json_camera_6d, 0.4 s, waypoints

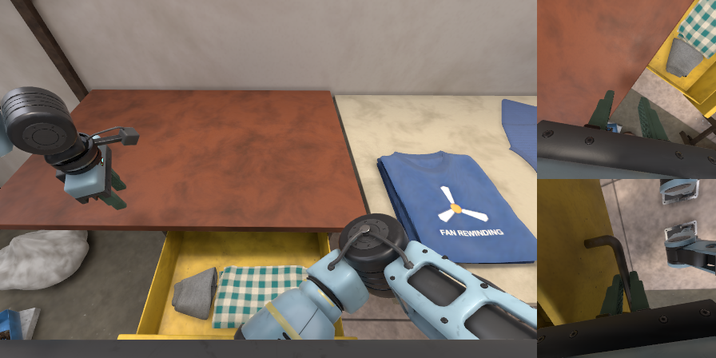R -61 392 487, 1 42 91, 0 91 -42, 12. L -316 33 502, -1 54 84, 33 80 -51, 37. Base. Head 0 50. Camera 1342, 0 -64 -77
{"right": {"position": [-0.061, 0.392, 0.487], "rotation": [1.000, -0.002, -0.013, -0.003, 0.909, -0.417], "gripper": 0.012}, "left": {"position": [-0.316, 0.033, 0.502], "rotation": [0.945, -0.268, 0.185, 0.326, 0.796, -0.510], "gripper": 0.037}, "base": [0.000, 0.000, 0.000], "head": [-0.001, 0.872]}

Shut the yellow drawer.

{"right": {"position": [-0.058, 0.272, 0.591], "rotation": [1.000, 0.000, -0.021, 0.000, 1.000, -0.012], "gripper": 0.000}, "left": {"position": [-0.316, 0.033, 0.502], "rotation": [0.945, -0.269, 0.185, 0.326, 0.797, -0.509], "gripper": 0.037}, "base": [0.000, 0.000, 0.000], "head": [-0.001, 0.873]}
